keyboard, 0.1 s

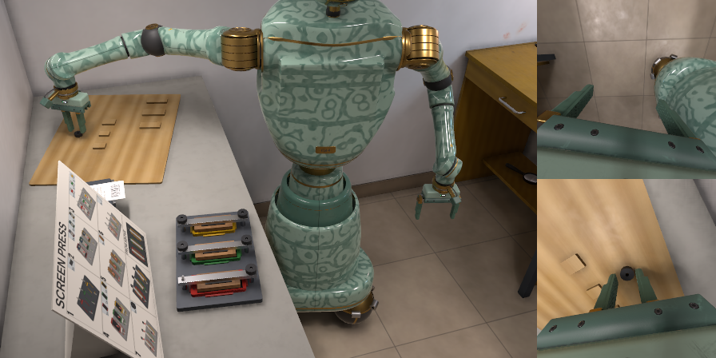R -609 904 1425, 0 100 0, -97 0 24, 32. L 573 1217 1361, 0 100 -1, -100 0 -2, 110. Base. Camera 1744, 0 61 79, 100 0 0

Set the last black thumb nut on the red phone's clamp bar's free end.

R> f2
